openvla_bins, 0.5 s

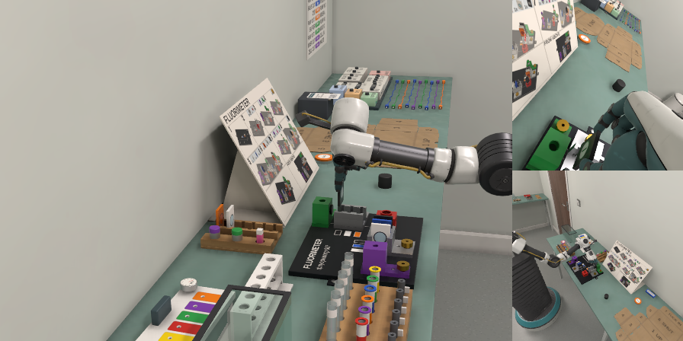R 194 23 1589, -7 89 45, 31 -41 86, 22, tips 16 21 124, 15 71 125, 6 45 62, -10 42 56, -22 42 51. Base. Camera 670, -3 -94 -34

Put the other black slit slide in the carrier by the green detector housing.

129 133 130 126 129 129 18 128 128 128 128 128 128 128 128 128 128 128 128 128 128 128 128 128 128
